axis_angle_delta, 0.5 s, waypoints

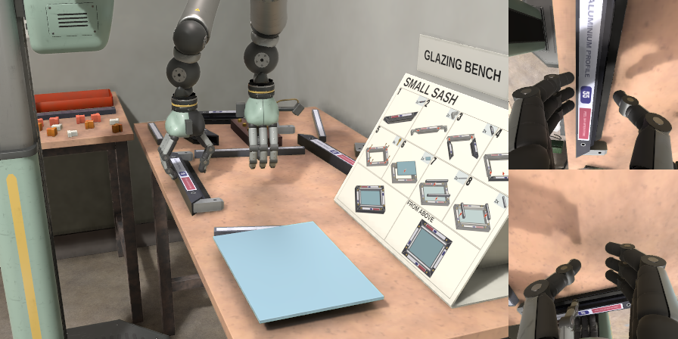R 435 -174 79, -1 0 -100, -21 -98 0, 34, tips 0 -27 145, 23 25 146, 0 25 147, -23 25 147. L 273 -91 42, -2 1 -100, 100 0 -2, 55, tips 0 38 144, 23 -35 147, 0 -35 147, -23 -35 146. Base. Camera 28 -1433 548, 28 89 -35, 95 -30 -1

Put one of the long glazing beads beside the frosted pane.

right position: 0.9 5.5 -0.1; gripper: 3.4; thumb: 0.0 0.0 0.0; index: 0.0 0.0 0.0; middle: 0.0 0.0 0.0; ring: 0.0 0.0 0.0
left position: 3.8 7.4 3.8; rotation: -0.01 -0.05 1.00 11.1; gripper: 6.8; thumb: 0.0 0.5 0.0; index: 0.0 -0.7 0.0; middle: 0.0 -0.6 0.0; ring: 0.0 -0.7 0.0
base: 0.0 0.0 0.0
